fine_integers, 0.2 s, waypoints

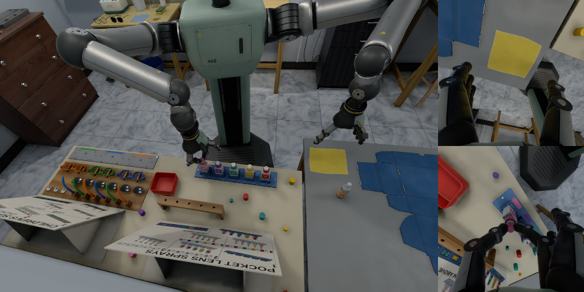R 453 -122 878, -4 4 -100, -71 70 6, 7, tips 0 -14 144, 23 75 146, 0 11 146, -23 75 146. L 419 393 890, -1 0 -100, 4 -100 0, 126, tips 0 76 145, 23 -74 147, 0 -74 147, -23 -74 147. Base. Camera 916 24 1557, -60 -9 -79, 1 99 -12
45311,-12238,87834,12024,-28802,-856,715,0,-1391,14443,2303,7528,14604,0,1094,14574,-2303,7524,14625,41863,39289,88990,-31370,-705,95,12610,0,7574,14486,2303,-7404,14655,0,-7405,14655,-2303,-7405,14655,0,0,0

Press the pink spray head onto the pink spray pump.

45319,-12204,87425,12026,-28798,-854,0,0,-137,13952,2303,7614,14590,0,-760,13707,-2303,7626,14606,41846,39289,88983,-31368,-704,95,12610,0,7574,14486,2303,-7405,14655,0,-7405,14655,-2303,-7405,14655,-11,-8,0
